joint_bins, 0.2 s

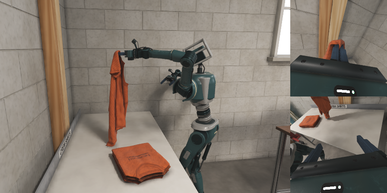R joints 53 63 -35 95 126 -75 -55, 485 -239 1163, 17 87 -47, 98 -19 0, 110. L joints 30 146 -19 110 71 -15 71, 435 506 1483, 95 31 -4, 31 -95 1, 3. Torso joints 455. Base. Camera -611 1584 1527, 58 -78 -23, -80 -60 0

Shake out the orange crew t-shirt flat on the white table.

128 128 128 128 128 128 128 255 128 128 128 128 128 128 128 1 128 128 128 128
